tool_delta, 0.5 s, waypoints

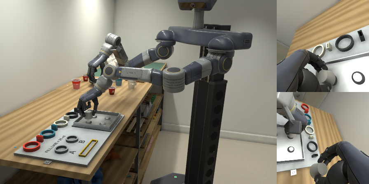R -212 353 1367, 0 100 0, -77 0 -64, 26, tips 15 23 124, 24 65 125, 6 65 125, -10 42 56, -22 41 51. L -226 474 1173, 0 100 -1, 98 0 18, 28, tips 15 -23 124, 23 -66 126, 6 -66 125, -10 -43 56, -22 -42 51. Base. Camera 538, 1 29 96, 100 -4 0

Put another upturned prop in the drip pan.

R500500500500500500485t501511498i499493498m500496499r500500500l501500501 L499501515502499500486t501488498i499506499m501506498r500500500l501501501 B500500500
